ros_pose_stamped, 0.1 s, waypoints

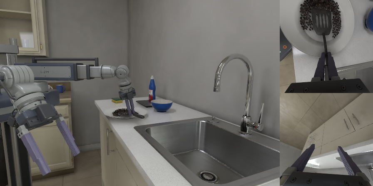R 606 -171 83, 57 0 -82, 0 100 0, 80. L 522 389 52, 7 31 -95, 64 72 28, 9. Camera 938 -457 308, -39 91 -15, 92 40 0
right_pose: {position: {x: 0.6057, y: -0.1708, z: 0.0831}, orientation: {x: 0.001, y: 0.954, z: 0.001, w: 0.301}}
right_gripper: {position: 0.0800}
left_pose: {position: {x: 0.5225, y: 0.3887, z: 0.0520}, orientation: {x: -0.341, y: -0.927, z: -0.157, w: 0.021}}
left_gripper: {position: 0.0086}

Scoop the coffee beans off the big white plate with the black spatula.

right_pose: {position: {x: 0.6057, y: -0.1708, z: 0.0824}, orientation: {x: 0.001, y: 0.954, z: 0.000, w: 0.300}}
left_pose: {position: {x: 0.5042, y: 0.4049, z: 0.0510}, orientation: {x: -0.342, y: -0.925, z: -0.161, w: 0.029}}
left_gripper: {position: 0.0000}
